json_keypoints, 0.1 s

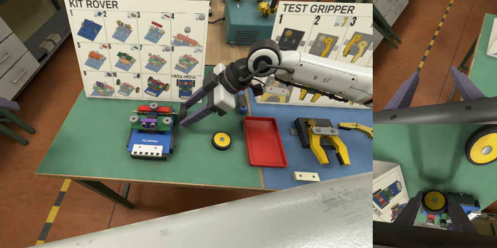R 456 -78 50, 17 59 -79, -96 27 0, 59. L 517 427 112, 56 13 -82, 24 -97 0, 78. Base. Head -11 56. Camera 140 -14 471, 55 -11 -83, -20 -98 0
{"right": {"points": [435.5, -148.6, 144.6, 493.5, -88.4, 49.9, 417.8, -66.9, 49.9]}, "left": {"points": [449.9, 411.2, 210.1, 528.6, 379.8, 112.1, 505.1, 474.8, 111.6]}, "base": [0.0, 0.0, 0.000], "head": [-0.200, 0.977]}

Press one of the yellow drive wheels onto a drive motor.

{"right": {"points": [437.9, -141.2, 141.0, 491.3, -79.9, 46.4, 425.1, -61.0, 46.3]}, "left": {"points": [449.8, 411.4, 210.0, 528.5, 380.0, 112.0, 505.1, 474.9, 111.5]}}
